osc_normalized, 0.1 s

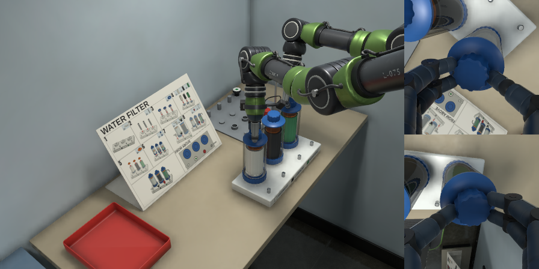R 690 -187 1023, 6 -19 -98, 34 -92 20, 31, tips 0 -24 145, 12 25 146, -12 25 146. L 660 27 1021, 13 -16 -98, -65 73 -21, 32, tips 0 25 144, 12 -25 146, -12 -23 146. Base. Camera 8 790 1774, 61 -52 -60, -68 -73 -6

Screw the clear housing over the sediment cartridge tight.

[-0.001, -0.002, 0.000, 0.003, 0.001, -0.280, 0.73, 0.000, 0.000, 0.000, 0.000, 0.000, 0.000, 0.000, 0.000, 0.000, 0.007, -0.001, -0.001, -0.004, -0.002, -0.291, 0.74, 0.000, 0.000, 0.000, 0.000, 0.000, 0.000, 0.000, 0.000, 0.000, 0.000, 0.000, 0.000]
